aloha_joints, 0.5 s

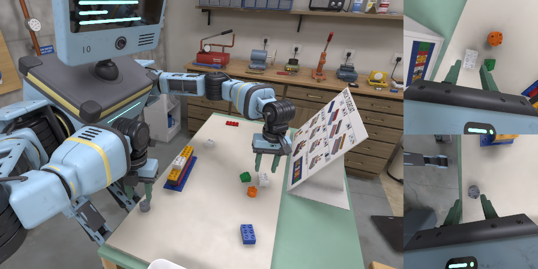R joints 132 49 -94 140 -80 88 -15, 330 -179 69, 0 -1 -100, 96 27 0, 44. L joints 124 8 -91 50 -85 93 -31, 647 89 74, -1 0 -100, -95 -30 1, 44. Torso joints 383. Base. Camera 661 -563 571, -30 80 -52, 93 37 3
[2.164, 0.148, -1.594, 0.874, -1.482, 1.630, -0.538, 0.40, 2.306, 0.858, -1.645, 2.448, -1.394, 1.531, -0.265, 0.40, 0.383, 0.000, 0.000, 0.000]

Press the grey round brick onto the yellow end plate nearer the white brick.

[2.157, 0.144, -1.597, 0.866, -1.489, 1.618, -0.543, 0.40, 2.306, 0.859, -1.645, 2.447, -1.394, 1.530, -0.266, 0.40, 0.383, 0.000, 0.000, 0.000]
